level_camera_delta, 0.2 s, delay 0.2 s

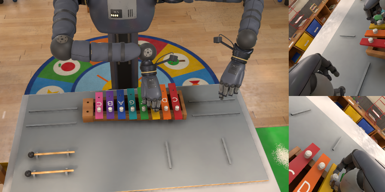R 51 1028 964, 0 100 -1, 18 -1 -98, 3, tips 15 34 124, 16 60 125, 7 45 63, -10 42 56, -22 42 51. L 315 964 980, 0 100 0, 49 0 87, 14, tips 15 -27 124, 15 -68 126, 6 -43 74, -10 -40 66, -22 -39 59. Camera 1104, 1 71 71, 100 -1 0

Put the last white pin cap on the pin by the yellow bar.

R500501500500500500503t500497500i500503500m500500500r500499500l500500500 L500500500t500500500i500500500m500500500r500500500l500500499
